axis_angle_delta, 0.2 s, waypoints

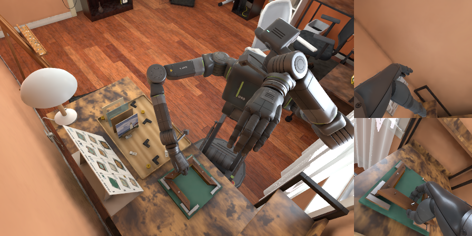R 454 -127 71, 0 1 -100, 29 96 1, 24, tips 15 27 124, 23 66 125, 7 66 124, -10 42 56, -22 42 51. L 569 38 710, 59 0 -81, -81 0 -59, 96, tips 15 12 123, 21 -106 124, 4 -106 125, -13 -107 122, -28 -104 102. Base. Camera 893 35 1145, -53 -27 -81, -56 82 8

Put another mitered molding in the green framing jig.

right position: 0.0 0.0 -2.8; rotation: -0.43 -0.10 0.90 1.0; gripper: 1.0; thumb: 0.1 1.0 -0.3; index: -0.1 -0.6 -0.1; middle: 0.0 -0.4 -0.1; ring: 0.0 0.0 0.0; little: 0.1 -0.1 0.0
left position: 0.0 0.0 0.0; rotation: 0.74 0.66 -0.15 0.2
base: 0.1 0.0 0.0
